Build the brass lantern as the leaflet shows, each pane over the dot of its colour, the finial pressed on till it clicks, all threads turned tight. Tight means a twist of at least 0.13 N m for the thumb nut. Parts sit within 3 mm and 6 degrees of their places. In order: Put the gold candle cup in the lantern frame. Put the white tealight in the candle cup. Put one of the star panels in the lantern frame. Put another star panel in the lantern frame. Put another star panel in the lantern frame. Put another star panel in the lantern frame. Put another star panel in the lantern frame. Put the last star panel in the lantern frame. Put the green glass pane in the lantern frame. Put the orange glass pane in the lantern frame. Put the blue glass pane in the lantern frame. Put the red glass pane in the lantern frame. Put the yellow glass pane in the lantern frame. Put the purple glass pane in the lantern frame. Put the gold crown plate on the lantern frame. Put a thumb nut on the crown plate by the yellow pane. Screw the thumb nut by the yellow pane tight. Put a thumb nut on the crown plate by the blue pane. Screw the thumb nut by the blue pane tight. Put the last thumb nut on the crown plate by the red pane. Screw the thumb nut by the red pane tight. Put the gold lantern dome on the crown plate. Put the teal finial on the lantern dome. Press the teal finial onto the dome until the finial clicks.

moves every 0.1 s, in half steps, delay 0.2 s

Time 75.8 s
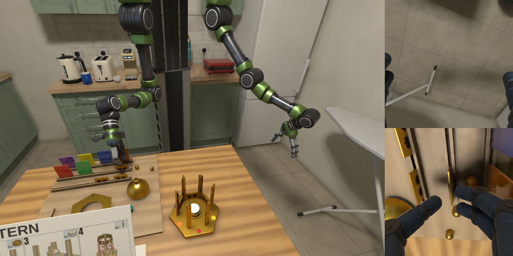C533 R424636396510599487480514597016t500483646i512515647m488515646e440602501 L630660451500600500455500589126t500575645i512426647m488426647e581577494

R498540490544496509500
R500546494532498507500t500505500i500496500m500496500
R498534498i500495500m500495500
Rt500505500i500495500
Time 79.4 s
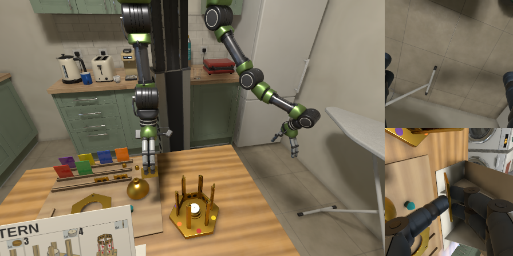C533 R468610359513560421534422447000t500493645i512507646m488508646e444599469 L630660451500600500455500589126t500575645i512426647m488426647e581577494

R563474446496396594500
R561476446508396590500
R559478446520394587500
R555482447538396581500
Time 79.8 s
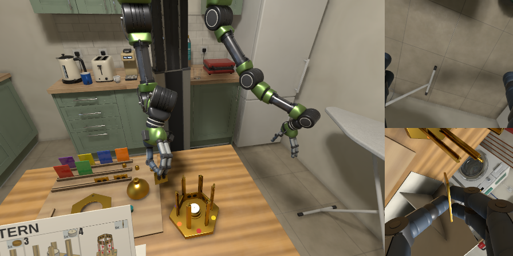C533 R477606351524565427583448480000t500493645i512507646m488508646e448597462 L630660451500600500455500589126t500575645i512426647m488426647e581577494

R553486449552396573500
R551490451568400564500
R545496455575406554500
R535512465563422540500
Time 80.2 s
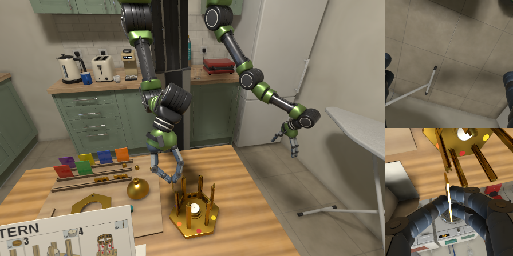C533 R488605342523590464594490533000t500493645i512507646m488508646e459585441 L630661451500600500455500589126t500575645i512426647m488426647e581577494

R525528475545440525500
R514530490524462511500
hold
R500506502
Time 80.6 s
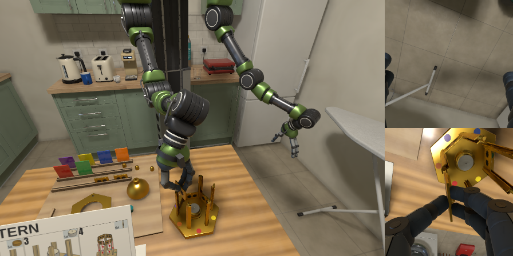C533 R493608337511599499577492563000t500493645i512507646m488508646e465571427 L630661451500600500455500589126t500575645i512426647m488426647e581577494

hold
hold
hold
R498502498500500496500
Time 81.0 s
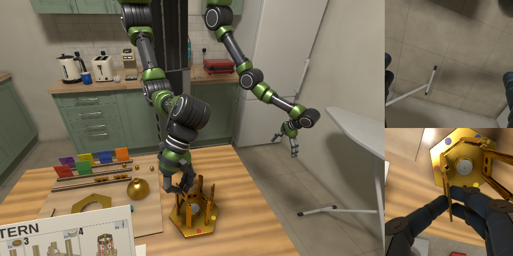C533 R493609337511599501575491566000t500493645i512507646m488508646e466570426 L630660451500600500455500589126t500575645i512426647m488426647e580577495

R500504496500500494500
R498508496
R498510498
R498512500
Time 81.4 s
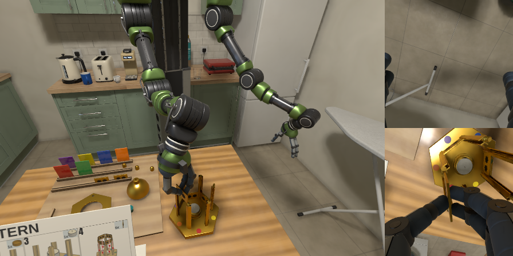C533 R493610337513599501575489566000t500493645i512507646m488508646e465570426 L630661451500600500455500589126t500575645i512426647m488426647e581577494

R500514502
Rt500513494i500486493m500487494
hold
R498500502
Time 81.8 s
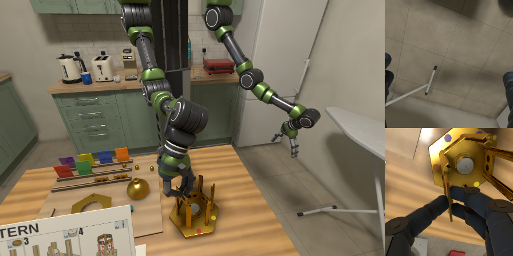C533 R493612336514599501575489566000t500493645i512507646m488508646e465571426 L630661451500600500455500589126t500575645i512426647m488426647e581577494

hold
hold
hold
R498522502
R498550502
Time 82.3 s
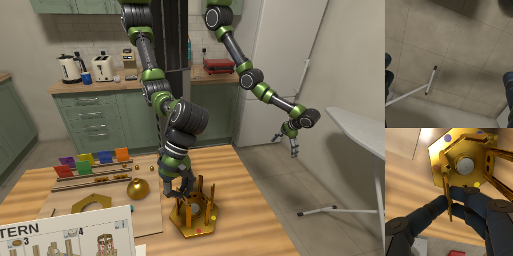C533 R493613336514599501575489566000t500493645i512507646m488507646e465571426 L630661451500600500455500589126t500575645i512426647m488426647e581577494

R498578504502500500500
R498592502
R498598502
R496600502
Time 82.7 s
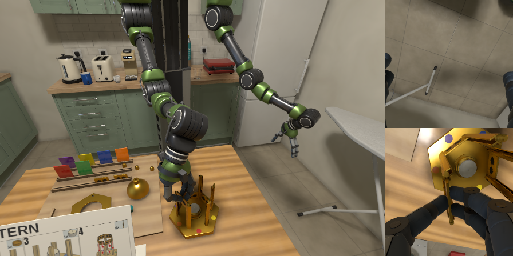C533 R493620336514599502575489566000t500493645i512507646m488507646e465571427 L630661451500600500455500589126t500575645i512426647m488426647e581577494

R496592504
R496580504
R498554504
hold
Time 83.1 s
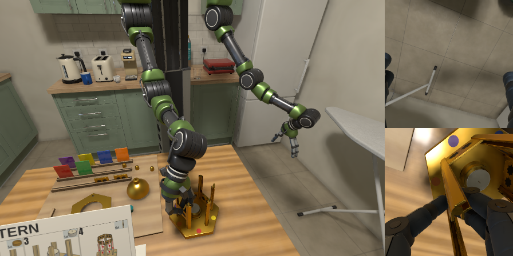C533 R493634336514599502575488565000t500493645i512507646m488507646e464571427 L630661451500600500455500589126t500575645i512426647m488426647e581577494

hold
hold
hold
hold
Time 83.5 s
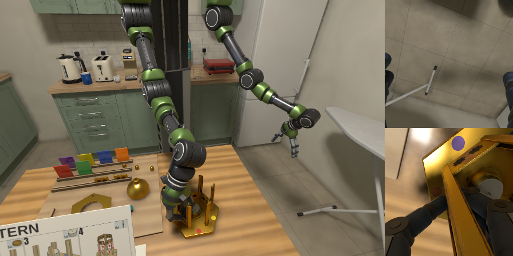C533 R493642337514599502575488566000t500493645i512507646m488507646e465571426 L630661451500600500455500589126t500575645i512426647m488426647e581577494

hold
hold
R496496502
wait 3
Rt500507497i500493497m500493497
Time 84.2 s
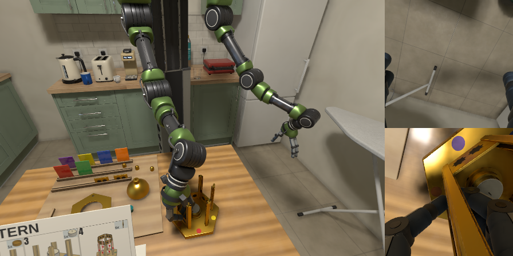C533 R493641337514599502575488566000t500493645i512507646m488507646e465571426 L630661451500600500455500589126t500575645i512426647m488426647e581577494

Rt500499500i500499500m500499500
Rt500498500i500501500m500501500
Rt500498500i500503500m500503500
Rt500497500i500504500m500504500
Rt500494500i500506500m500506500
Rt500494500
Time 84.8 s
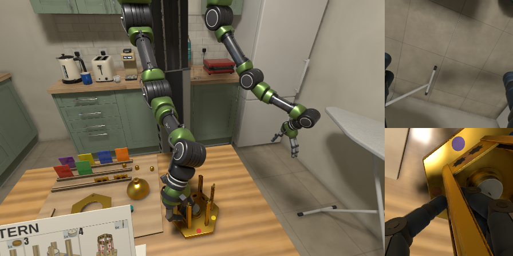C533 R493641337514599502575488566002t500490645i512509647m488509647e465571426 L630661451500600500455500589126t500575645i512426647m488426647e581577494

hold
hold
hold
hold
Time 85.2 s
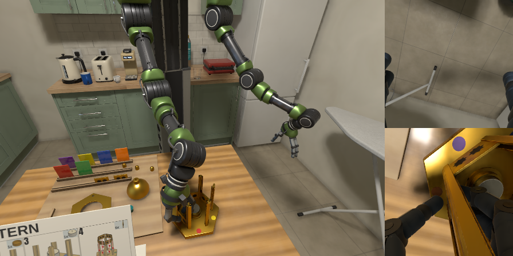C533 R493641337514599502575488566014t500484645i512515647m488515647e465571426 L630661451500600500455500589126t500575645i512426647m488426647e581577494

R498498502
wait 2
R498466502
R498434502
R498400502
R498386504
R496378504500504498500
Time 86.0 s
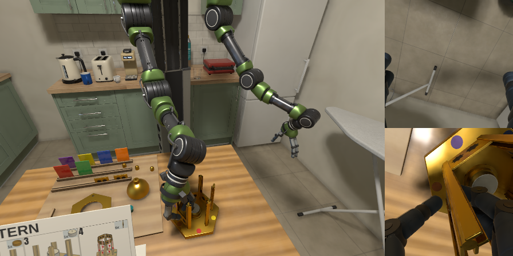C533 R493634336514599502575489565015t500484645i512515647m488515647e464572427 L630661451500600500455500589126t500575645i512426647m488426647e581577494

R492380506498512498500t500499500i500501500m500501500
R474402517480540489500
R457430529461570479500
R441462540443592463500
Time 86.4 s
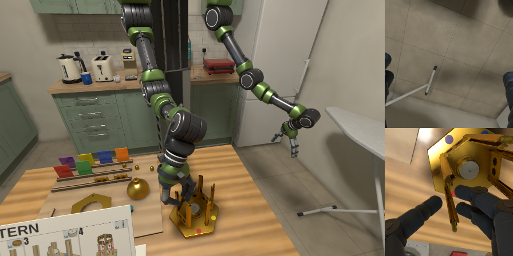C533 R493617337515599500577489563015t500483645i512515647m488515647e464572427 L630661451500600500455500589126t500575645i512426647m488426647e581577494

R433480544435602454500
R429494544438606444500
R427502544446608435500
R423508544462608429500
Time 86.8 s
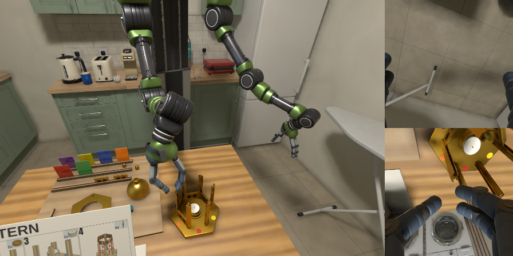C533 R483610342525587457597481519016t500483645i512516647m488516647e456588445 L630660451500600500455500589126t500575645i512426647m488426647e581577494

R423512544474608425500
R421512544488608418500
R419514542498608416500
R419516542506606414500
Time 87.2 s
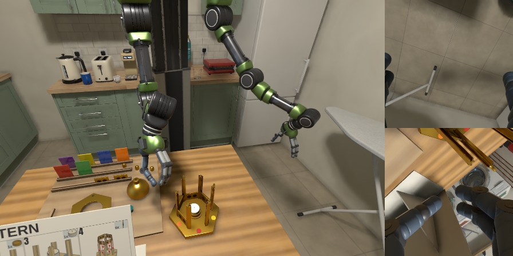C533 R472611348521567428578444471016t500483645i512516647m488516647e448596459 L630661451500600500455500589126t500575645i512426647m488426647e581577494

R419518542510604412500
R419518542512604412500
R419518542514604412500
R419520542516604412500
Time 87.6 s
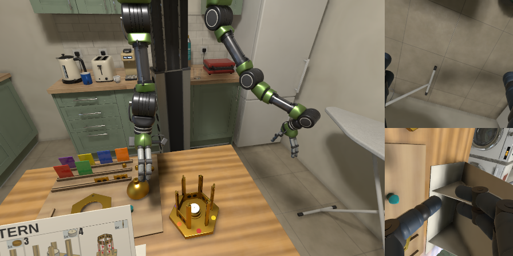C533 R459614354508562422517422440016t500483645i512516647m488516647e442599465 L630660451500600500455500589126t500575645i512426647m488426647e581577494

R421522540516604412500
R423522540518606414500
R423522540520606415500
R423522538524608419500
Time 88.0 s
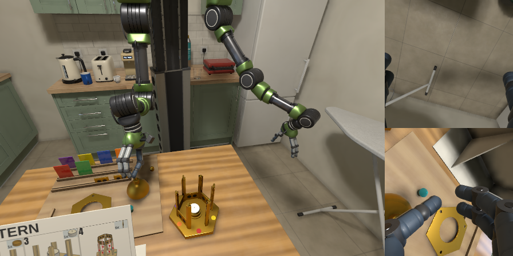C533 R446617360495568427446436445016t500483645i512516647m488516647e437600471 L630660451500600500455500589126t500575645i512426647m488426647e581577494

R425524538530610425500
R427524534536612431500
R429524532542614437500
R431524530551614445500
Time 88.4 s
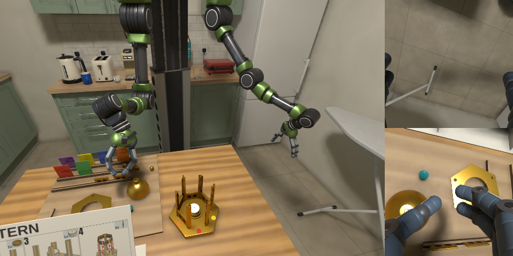C533 R435621365488580441407470478016t500483645i512516647m488516647e435601475 L630660451500600500455500589126t500575645i512426647m488426647e581577494

R433524530555616453500
R433526530557616460500
R431528530555620467500
R431532530545624475500
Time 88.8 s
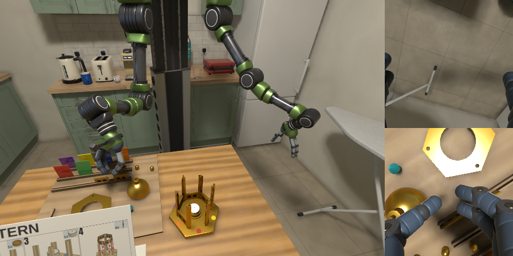C533 R423626371488597479409498542016t500483645i512516647m488516647e432600470 L630660451500600500455500589126t500575645i512426647m488426647e581577494

R431536532534626481500
R439540530520612489500
R451540525510592496500
R468530519502558500500
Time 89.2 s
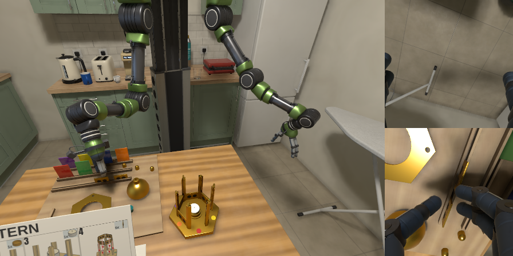C533 R412632376496600507455492589016t500483645i512516647m488516647e430599468 L630660451500600500455500589126t500575645i512426647m488426647e581577494

R484516510500530502500
hold
hold
R500500502
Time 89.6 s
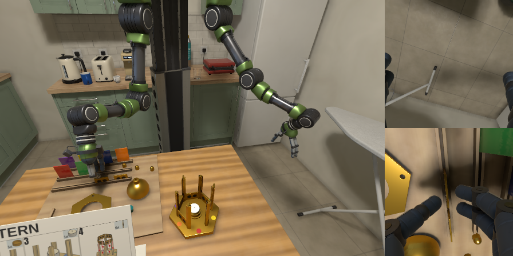C533 R408636378498600509479491597016t500483645i512516647m488516647e430600470 L630660451500600500455500589126t500575645i512426647m488426647e581577494

R500500502500500500500
R500510502
R500526502
R502540502
R502544502
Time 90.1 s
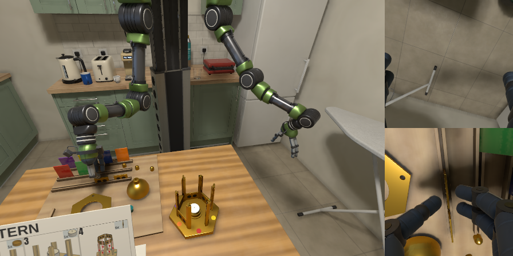C533 R408636378498600509479491597016t500483645i512516647m488516647e431600471 L630660451500600500455500589126t500575645i512426647m488426647e581577494

R500536502
R500522502
hold
hold
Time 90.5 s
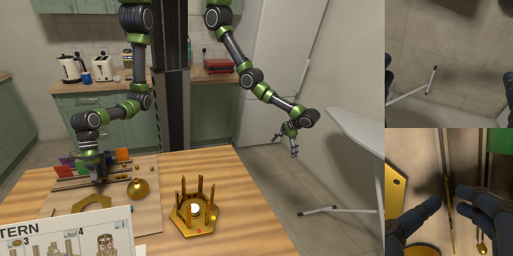C533 R408643378498600509479491597016t500483645i512516647m488516647e431600472 L630660451500600500455500589126t500575645i512426647m488426647e581577494

Rt500505500i500495500m500495500
hold
Rt500505500i500494500m500494500
Rt500505500i500494500m500494500
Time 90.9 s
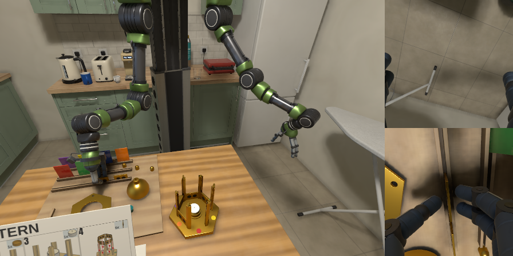C533 R408644378498600509479491597012t500485645i512514647m488514647e431600472 L630660451500600500455500589126t500575645i512426647m488426647e581577494

Rt500505500i500494500m500494500
Rt500505500i500494500m500494500
Rt500501499i500498499m500498499
Rt500506497i500495497m500495497
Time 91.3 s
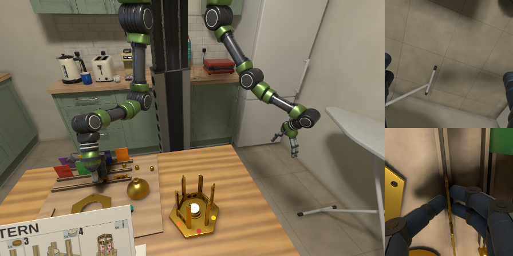C533 R408644378498600509479491597001t500490646i512508647m488508647e431600472 L630660451500600500455500589126t500575645i512426647m488426647e581577494

Rt500512494i500491495m500491495
Rt500516492i500488494m500488494
hold
hold
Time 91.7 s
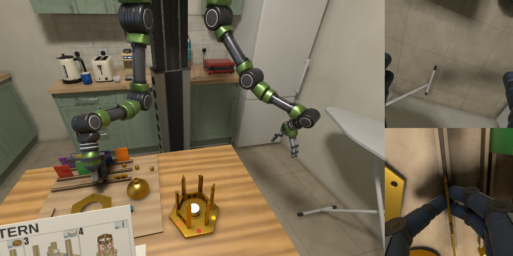C533 R408644378498600509479491597000t500491645i512507646m488507646e431600472 L630660451500600500455500589126t500575645i512426647m488426647e581577494

R506468500500498500500t500514493
R518438496500494500500
R554414481500482500500
R589410470500470500500
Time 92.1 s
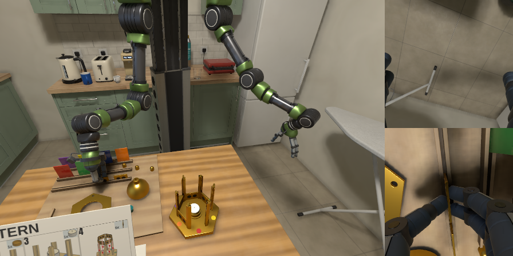C533 R409642378498600509478491597000t500492645i512507646m488507646e431600471 L630660451500600500455500589126t500575645i512426647m488426647e581577494

R619416459500460500500
R633420454500456500500
R639426452500456498500
R643428452500456498500
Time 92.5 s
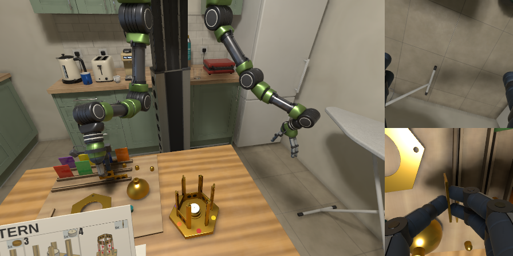C533 R422628373496600508464491593000t500492644i512507646m488507646e433598464 L630660451500600500455500589126t500575645i512426647m488426647e581577494

R645432452500456498500
R645434452500456498500
R645438450500458498500
R647442450500458498500
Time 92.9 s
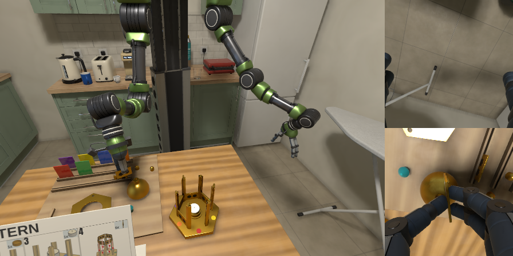C533 R445617365494600507442491581000t500492644i512507646m488507646e438594453 L630660451500600500455500589126t500575645i512426647m488426647e581577494

R649444450500460500500
R649446450500460500500
R649450450500462500500
R649454450500464498500
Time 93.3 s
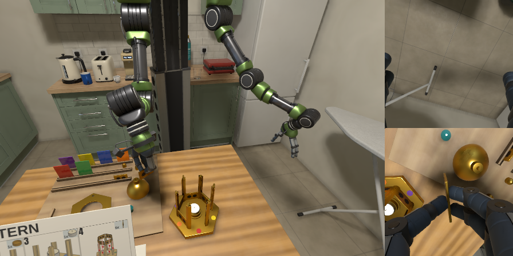C533 R465610358493600506427491568000t500492644i512507646m488507646e444589444 L630660451500600500455500589126t500575645i512426647m488426647e581577494

R651462450500464498500
R653470448498466498500
R651488448498466498500
R643508450498470498500
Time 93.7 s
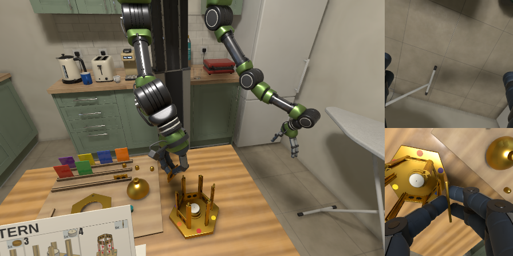C533 R489602350492600505415490551000t500492644i512507646m488507646e455579432 L630661451500600500455500589126t500575645i512426647m488426647e581577494

R609536463500476498500
R569554478
R530548491
R508530498498498498500
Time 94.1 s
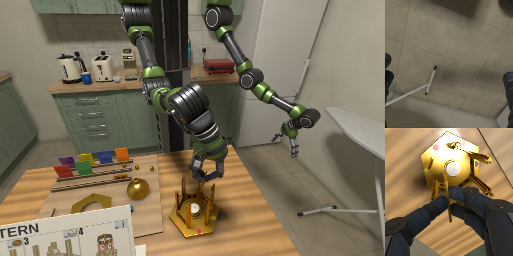C533 R514604341491600504407490534000t500492644i512507646m488507646e468565422 L630661451500600500455500589126t500575645i512426647m488426647e581577494

hold
hold
hold
hold
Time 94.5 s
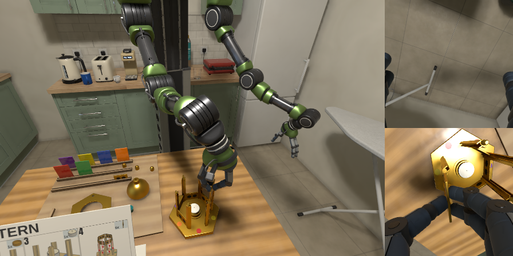C533 R516609340492600504406491533000t500492644i512507646m488507646e468565422 L630661451500600500455500589126t500575645i512426647m488426647e580577495

R498502506
R498506510502498502500
R498510510
R498512506
R498512504
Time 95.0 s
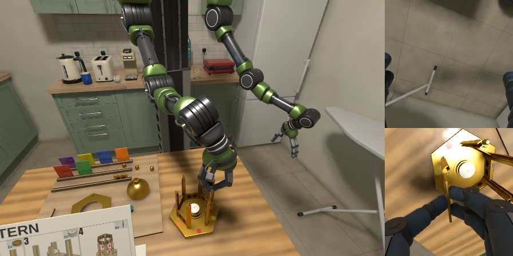C533 R517610341491600504406491533000t500492644i512507646m488507646e469565423 L630661451500600500455500589126t500575645i512426647m488426647e581577494

R498512502
hold
hold
hold
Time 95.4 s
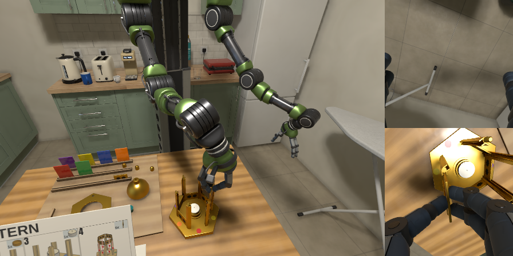C533 R517612341491599504406490532000t500492644i512507646m488507646e469565423 L630661451500600500455500589126t500575645i512426647m488426647e581577494

hold
R498524502
R498550502498500498500
R496580504498500494500
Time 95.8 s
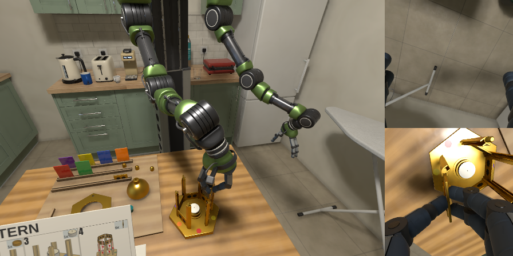C533 R517612341491599504406490532000t500492644i512507646m488507646e469565423 L630661451500600500455500589126t500575645i512426647m488426647e581577494

R496592504496500490500
R496600502496500488500
R496600502496502488500
R496594502
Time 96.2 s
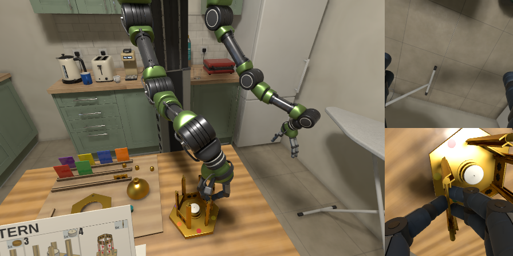C533 R517626341495600503406494532000t500492644i512507646m488507646e467568425 L630661451500600500455500589126t500575645i512426647m488426647e581577494

R496580504496500494500
R496552502
R498526504498500498500
R498508502
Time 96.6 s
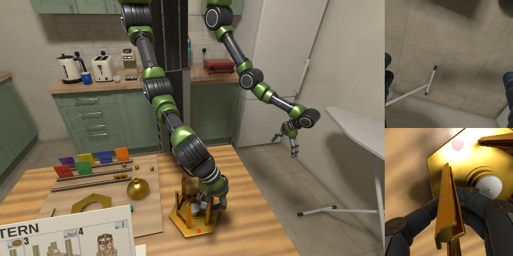C533 R516640341498600501405498533000t500492644i512507646m488506646e466568425 L630661451500600500455500589126t500575645i512426647m488426647e581577494

hold
hold
hold
Rt500507497i500494497m500494497
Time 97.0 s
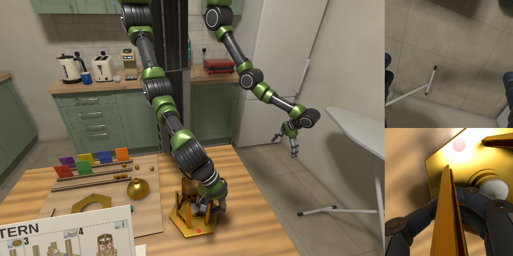C533 R516642341499600501406498533000t500492644i512507646m488507646e466568424 L630660451500600500455500589126t500575645i512426647m488426647e581577494

Rt500499500i500499500m500499500
Rt500498500i500501500m500501500
Rt500498500i500503500m500503500
Rt500497500i500504500m500504500
Rt500494500i500507500m500507500
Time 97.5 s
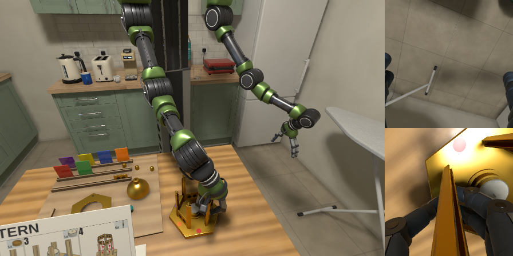C533 R516641341499600501406498533001t500489645i512508647m488508647e466568424 L630661451500600500455500589126t500575645i512426647m488426647e581577494

Rt500495500
hold
hold
Ri500501500m500501500
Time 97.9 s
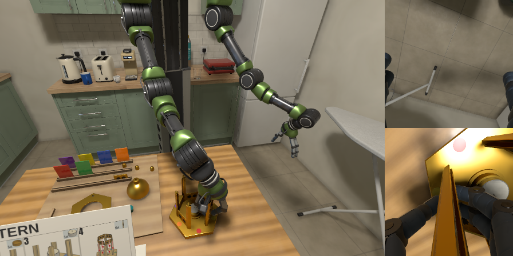C533 R516642341499600501406498533013t500484645i512514646m488514646e466568424 L630661451500600500455500589126t500575645i512426647m488426647e581577494

Rt500500501
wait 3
R498464504
R498430502
R498396502
R496382502
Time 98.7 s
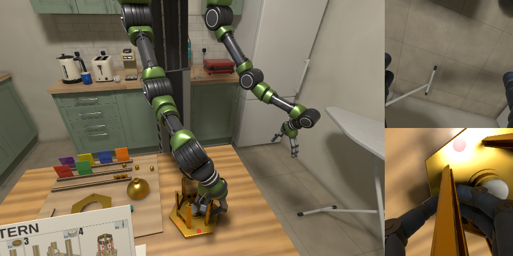C533 R516640341499600501406498533015t500484646i512515646m488515647e466569425 L630661451500600500455500589126t500575645i512426647m488426647e581577494

R494374506
R484372508500504500500t500499500i500501500m500501500
R449390525500514502500
R405416545502524502500
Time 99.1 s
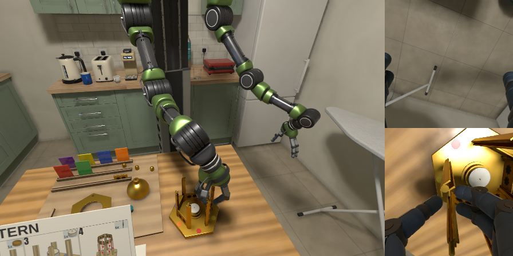C533 R516624341499600501406499533015t500484646i512515646m488515647e465571426 L630661451500600500455500589126t500575645i512426647m488426647e581577494

R368454564502534502500
R350482572502540502500
R342508576502544504500
R342524576504546504500
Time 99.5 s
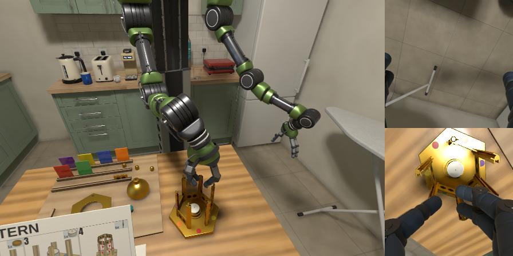C533 R502609347498600501411498545016t500483646i512516647m488516647e457581434 L630661451500600500455500589126t500575645i512426647m488426647e581577494

R342536574504548504500
R344544574504550504500
R344548574504550504500
R346552574504552504500
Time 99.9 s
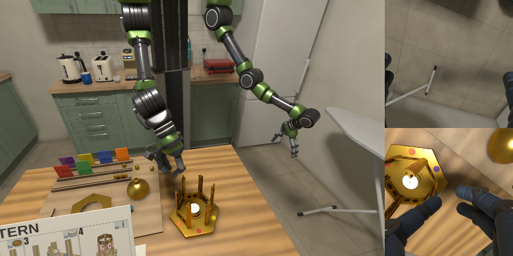C533 R481611357498600502422497563016t500483646i512516647m488516647e449589444 L630660451500600500455500589126t500575645i512426647m488426647e581577494

R348556572504552504500
R350560572504554504500
R354566570504554504500
R360570568502554504500
